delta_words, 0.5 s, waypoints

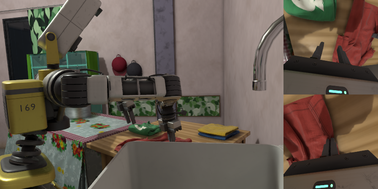R 131 374 1069, 13 99 8, 56 -1 -83, 2. L -72 293 1219, 26 97 6, 56 -10 -82, 44. Base. Camera 400, -1 12 99, 100 5 0

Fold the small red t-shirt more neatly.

R left 3 up 14 away 5 tipaway 0 close 2 B500500500
